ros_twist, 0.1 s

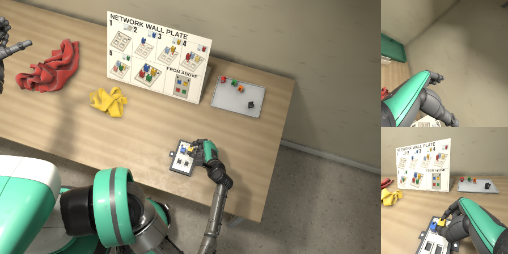R 261 -430 70, 33 60 -73, 88 -47 1, 7, tips 16 30 124, 16 61 125, 7 45 63, -10 43 56, -22 42 51. L 517 25 550, 64 -77 4, -77 -64 8, 96, tips 15 12 123, 21 -106 124, 4 -106 125, -13 -107 122, -28 -104 102. Base. Camera -124 -365 1339, 35 -5 -93, -15 -99 0

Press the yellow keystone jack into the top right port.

right_twist: {linear: {x: -0.006, y: 0.000, z: -0.009}, angular: {x: 0.00, y: 0.00, z: 0.00}}
right_gripper: {position: 0.000}
right_thumb: {thumb_x: 0.000, thumb_y: 0.000, thumb_z: 0.000}
right_index: {index_x: 0.000, index_y: 0.000, index_z: 0.000}
right_middle: {middle_x: 0.000, middle_y: 0.000, middle_z: 0.000}
right_ring: {ring_x: 0.000, ring_y: 0.000, ring_z: 0.000}
right_little: {little_x: 0.000, little_y: 0.000, little_z: 0.000}
left_twist: {linear: {x: 0.000, y: 0.000, z: 0.000}, angular: {x: 0.00, y: 0.00, z: 0.00}}
left_gripper: {position: 0.096}
left_thumb: {thumb_x: 0.000, thumb_y: 0.000, thumb_z: 0.000}
left_index: {index_x: 0.000, index_y: 0.000, index_z: 0.000}
left_middle: {middle_x: 0.000, middle_y: 0.000, middle_z: 0.000}
left_ring: {ring_x: 0.000, ring_y: 0.000, ring_z: 0.000}
left_little: {little_x: 0.000, little_y: 0.000, little_z: 0.000}
cmd_vel: {linear: {x: 0.000, y: 0.000}, angular: {z: 0.00}}
